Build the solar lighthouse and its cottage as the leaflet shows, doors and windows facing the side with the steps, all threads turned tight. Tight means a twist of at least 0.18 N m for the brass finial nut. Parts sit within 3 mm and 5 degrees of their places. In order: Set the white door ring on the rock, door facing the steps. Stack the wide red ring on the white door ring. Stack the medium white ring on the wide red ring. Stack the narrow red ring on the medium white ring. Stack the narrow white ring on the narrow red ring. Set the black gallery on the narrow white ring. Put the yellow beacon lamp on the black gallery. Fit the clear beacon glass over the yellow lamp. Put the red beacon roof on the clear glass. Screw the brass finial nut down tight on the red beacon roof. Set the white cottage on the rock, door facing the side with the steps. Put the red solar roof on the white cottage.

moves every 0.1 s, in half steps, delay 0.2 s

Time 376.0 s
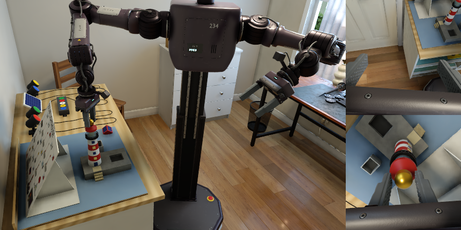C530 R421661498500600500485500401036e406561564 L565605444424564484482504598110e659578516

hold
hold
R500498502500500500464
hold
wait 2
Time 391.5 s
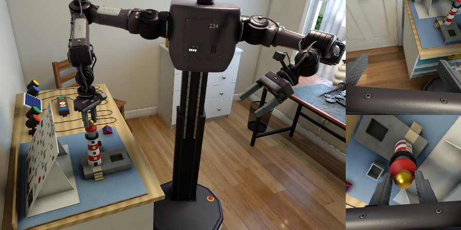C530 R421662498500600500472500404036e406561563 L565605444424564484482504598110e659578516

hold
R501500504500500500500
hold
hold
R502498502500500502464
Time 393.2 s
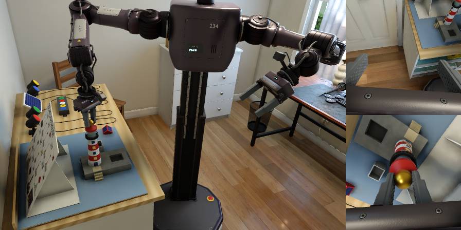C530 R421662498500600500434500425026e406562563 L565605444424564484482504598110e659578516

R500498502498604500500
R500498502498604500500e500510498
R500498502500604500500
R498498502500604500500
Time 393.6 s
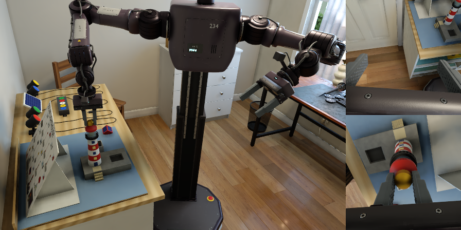C530 R421662498500600500400500494026e406562564 L565605444424564484482504598110e659578516

R498498502500604500500
R498498502500604500500
R498498502500604500500
R498498502500604500500e499510496
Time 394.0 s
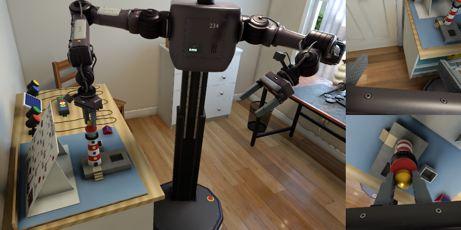C530 R422662498500600500425500566026e406562564 L565605444424563484482504598110e659578516

R498498502500604500500
R498498502500606500500
R498498502500606500500
R498498502500604500500
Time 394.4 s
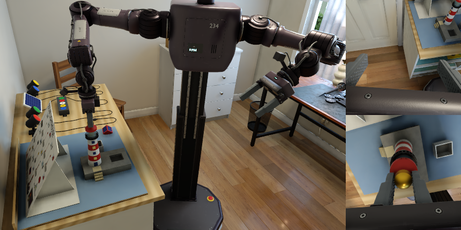C530 R422662498500600500494500600026e406563564 L565605444424563484482504598110e659578516

R498498502500604500500
R499498504500606500500e500508498
R499498504500608500500
R500498502500606500500
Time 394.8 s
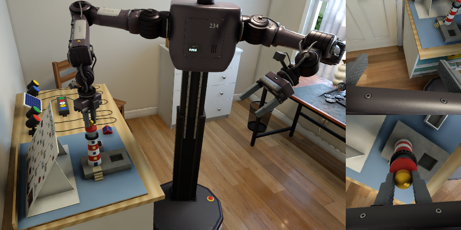C530 R421662498500600500566500575027e406564564 L565605444424564484482504598110e659578516

R500498502500606500500
R500498502500606500500
R500498502500606500500
R498498502500608500500e499506496
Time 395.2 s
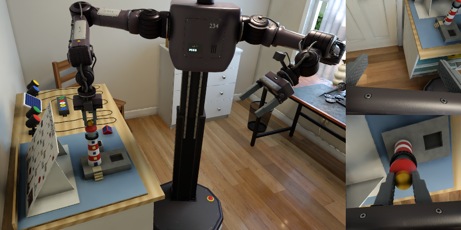C530 R421662498500600500600500506026e406564564 L565605444424564484482504598110e659578516

R498498502500608500500
R498498502500600500500
R498498502500564500500
hold
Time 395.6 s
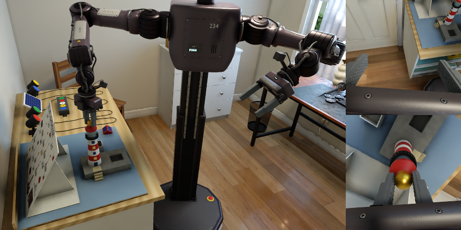C530 R422662498500600500575500434027e406564564 L565605444424563484482504598110e659578516

hold
hold
R501498504500502500521
hold
hold
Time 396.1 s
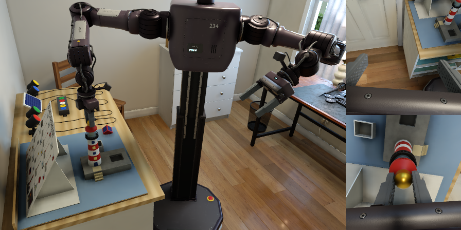C530 R421662498500600500561500421026e406564564 L565605444424564484482504598110e659578516

R501498504500500500500
hold
hold
R502500502500478500500
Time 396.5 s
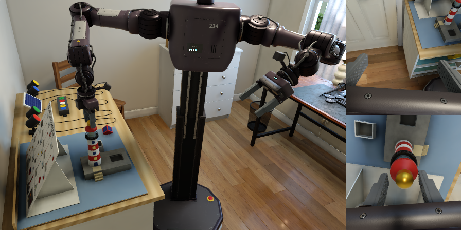C530 R421662498500600500561500421047e406564565 L565605444425564484482504598110e659578516

R502500502500438500500e498506498
R500498502500412500500
R500498502500404500500
R501498504500402500500
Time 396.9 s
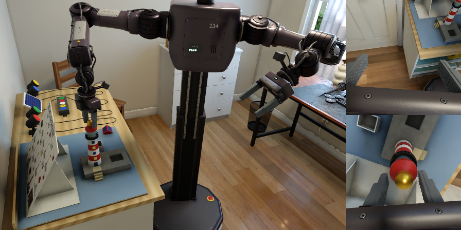C530 R421662498500600500587500451047e406565565 L565605444424564484482504598110e659578516

R502498502498402500500
R502498502498402500500
R502498502500402500500
R500498502500402500500e499506494
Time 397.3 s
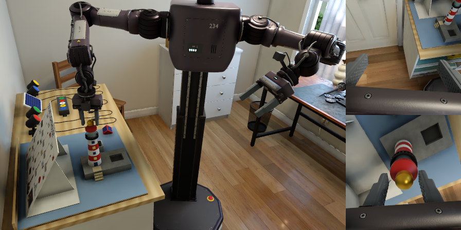C530 R421662498500600499597500522047e406563565 L565605444424564484482504598110e659578516

R500500502500402500500
R500498502500402502500
R503498503500402502500
R503498503500402500500
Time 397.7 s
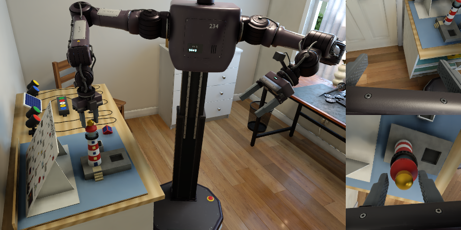C530 R421662498500600500556500583047e406564564 L565605444425564484482504598110e659578516

R500498502498402500500
R500498502498402500500
R503498503500402500500e499508494
R502500502500424500500
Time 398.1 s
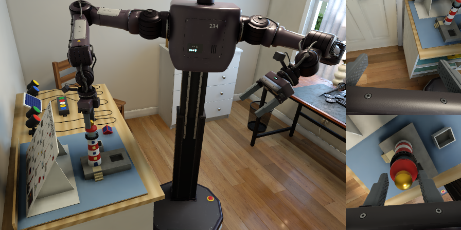C530 R421662498500600500486500599047e406562564 L565605444424564484482504598110e659578516

R500500500500464500500
R501500504500490500500
hold
hold
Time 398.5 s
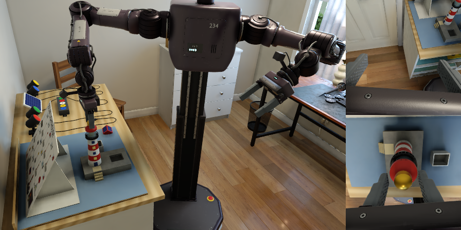C530 R421662498500600500452500588047e406563564 L565605444425564484482504598110e659578516

R501472504500500500521
R503450505500498500500
R517462513498486502500
R532490525497472505500
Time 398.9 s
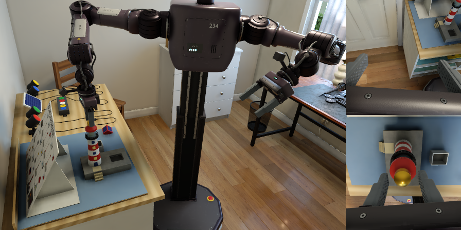C530 R421657498500600500452500588049e407562566 L565605444425564484482504598110e659578516

R543524535495464507500
R546550541495464505500
R540562540495464505500
R531566538495464503500
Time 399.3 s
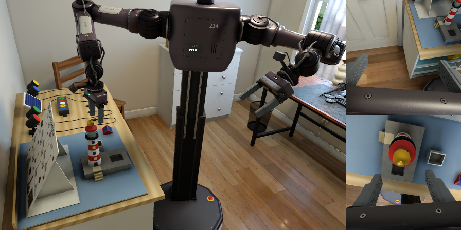C530 R430661505496600497432500573068e408560569 L565605444424564484482504598110e659578516

R518564535495464503500
R509560531495464503500
R501556531493464504500
R496550530493464504500e500500502
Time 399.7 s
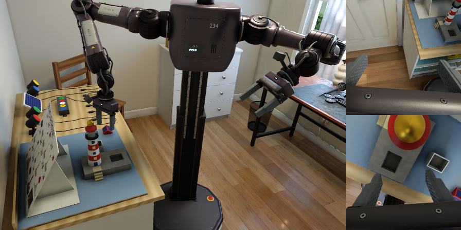C530 R434676512495600492414500552068e407559568 L565605444424564484482504598110e659578516

R493546530492466502500
R491540531492464502500
R487534532494464501500
R485530532494464501500
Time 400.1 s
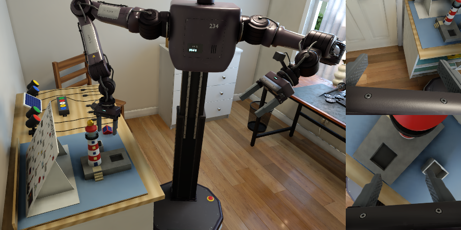C530 R433686518496599485404500527068e408558568 L565605444424564484482504598110e659578516

R481528533492464500500
R475524532492464500500
R468520532492464500500
R466518532494464499500
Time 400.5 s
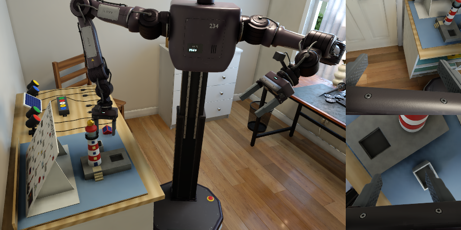C530 R428693525500598480400500500068e408557568 L565605444424564484482504598110e659578516

R462520531494464499500e500504498
R461522527494464499500e498506498
R466526520493466497500e494516483
R473528516493472497500e491520471
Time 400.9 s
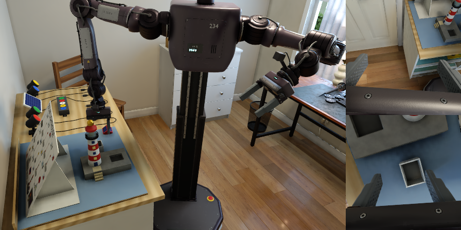C530 R420698532507597476404500473068e407557567 L565605444424564484482504598110e659578516

R486520511496484499500e495516477
R497506503498494500500
hold
hold
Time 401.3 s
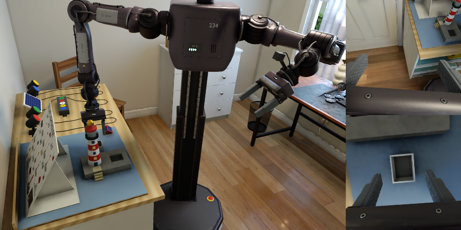C530 R416702534512596474409500459068e406560563 L564606444425564484482504598110e659578516

hold
hold
R502520500
R503540497
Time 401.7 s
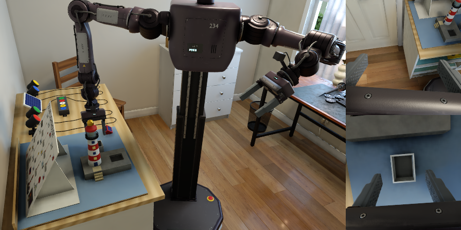C530 R416702534511596474409500459068e406560563 L565605444424564484482504598110e659578516

R505550493
R506550490
R506542490
R505530495
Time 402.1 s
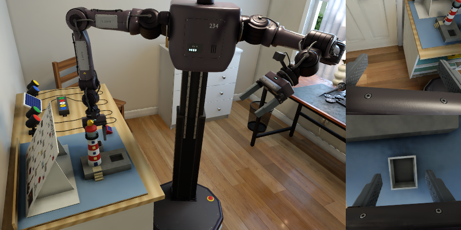C530 R417712532512596474409500459068e405570554 L565605444425564484482504598110e659578516

R504514499
hold
hold
hold
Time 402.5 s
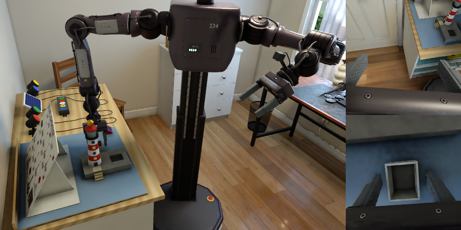C530 R417716531511596474409500459068e405574551 L565605444425564484482504598110e659578516

hold
hold
hold
R500498500
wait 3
